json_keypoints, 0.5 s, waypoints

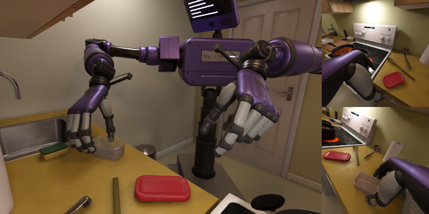R 669 -673 899, 17 21 -96, 91 -42 6, 95, tips 26 22 218, 37 143 220, 7 142 219, -22 141 213, -48 144 191. L 869 -293 1001, -2 -55 -84, -100 3 0, 75, tips 26 -12 218, 26 -150 219, 11 -76 130, -17 -70 116, -37 -68 104. Camera 1325 -475 1206, -97 6 -24, 6 100 1
{"right": {"points": [648.8, -698.1, 1014.7, 617.0, -648.4, 895.5, 720.7, -696.6, 902.9], "thumb": [25.7, 21.6, 217.8], "index": [36.7, 142.9, 219.5], "middle": [7.2, 141.9, 219.5], "ring": [-21.5, 140.6, 212.9], "little": [-47.8, 144.4, 191.1]}, "left": {"points": [871.4, -227.2, 1101.6, 821.9, -291.5, 1001.2, 916.5, -294.5, 1001.1], "thumb": [26.3, -12.4, 217.8], "index": [26.4, -150.5, 219.4], "middle": [10.6, -76.2, 129.8], "ring": [-17.3, -70.3, 115.6], "little": [-37.0, -68.0, 104.2]}}

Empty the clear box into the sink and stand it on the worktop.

{"right": {"points": [626.3, -687.2, 1091.2, 589.9, -635.6, 971.8, 702.0, -687.6, 979.3], "thumb": [25.8, 16.8, 217.8], "index": [36.7, 146.4, 219.5], "middle": [7.2, 147.0, 219.4], "ring": [-21.5, 147.7, 212.9], "little": [-47.8, 150.9, 191.0]}, "left": {"points": [871.3, -227.1, 1101.7, 821.8, -291.4, 1001.4, 916.5, -294.4, 1001.3], "thumb": [26.3, -12.3, 217.8], "index": [26.5, -149.9, 219.3], "middle": [11.2, -76.0, 129.8], "ring": [-17.5, -70.7, 115.7], "little": [-36.5, -67.9, 104.0]}}
